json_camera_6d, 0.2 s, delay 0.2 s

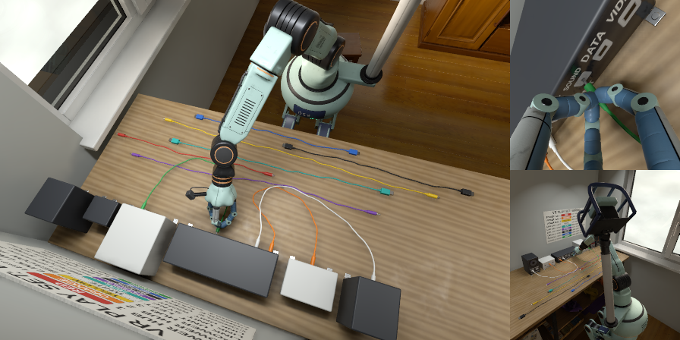R -112 170 832, -11 90 43, 21 -40 89, 0, tips 0 -4 141, 9 3 144, -10 1 144. Base. Camera 1649, -6 -41 -91
{"arm": {"position": [-0.112, 0.170, 0.832], "rotation": [-0.973, -0.186, 0.140, 0.206, -0.402, 0.892], "gripper": 0.000, "thumb": [0.000, -0.004, 0.141], "index": [0.009, 0.003, 0.144], "middle": [-0.010, 0.001, 0.144]}, "base": [0.000, 0.000, 0.000]}

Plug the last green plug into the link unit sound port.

{"arm": {"position": [-0.115, 0.175, 0.830], "rotation": [-0.972, -0.186, 0.140, 0.205, -0.402, 0.892], "gripper": 0.024, "thumb": [0.000, 0.012, 0.129], "index": [-0.020, -0.011, 0.118], "middle": [0.021, -0.012, 0.118]}, "base": [0.000, 0.000, 0.000]}
